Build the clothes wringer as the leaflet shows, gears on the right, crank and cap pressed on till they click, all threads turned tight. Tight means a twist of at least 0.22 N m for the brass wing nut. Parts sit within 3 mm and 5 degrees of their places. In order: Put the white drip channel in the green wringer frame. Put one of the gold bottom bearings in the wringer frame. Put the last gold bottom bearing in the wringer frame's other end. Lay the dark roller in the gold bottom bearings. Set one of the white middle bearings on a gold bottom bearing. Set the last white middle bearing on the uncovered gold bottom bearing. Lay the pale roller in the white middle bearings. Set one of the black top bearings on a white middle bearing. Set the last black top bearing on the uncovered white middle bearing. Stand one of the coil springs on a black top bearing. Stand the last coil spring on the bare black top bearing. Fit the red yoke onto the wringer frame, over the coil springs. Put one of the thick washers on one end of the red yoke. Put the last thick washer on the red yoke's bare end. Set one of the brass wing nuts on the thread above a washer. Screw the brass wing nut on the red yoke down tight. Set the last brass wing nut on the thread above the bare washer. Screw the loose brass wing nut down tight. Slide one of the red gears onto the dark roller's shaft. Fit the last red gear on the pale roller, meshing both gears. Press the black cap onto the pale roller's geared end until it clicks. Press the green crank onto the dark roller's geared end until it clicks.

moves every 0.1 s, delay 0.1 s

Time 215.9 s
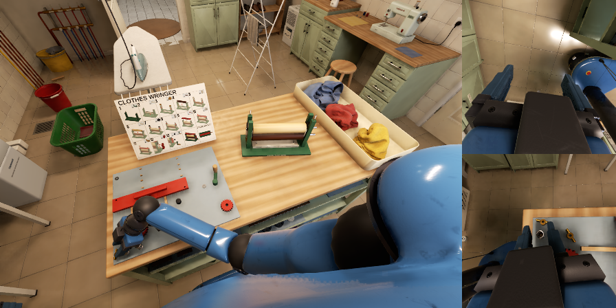C552 R400684285441573466449500586032e509645277 L317698240500600500593500536094e397640230 E479552

R500514499
R500508500
R500502500
hold
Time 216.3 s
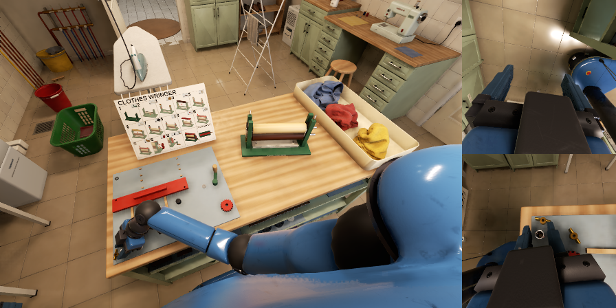C553 R400689285441573466449499586032e509645276 L317698240500600500593500536094e396640230 E479552

hold
R501500500500500500477
hold
hold
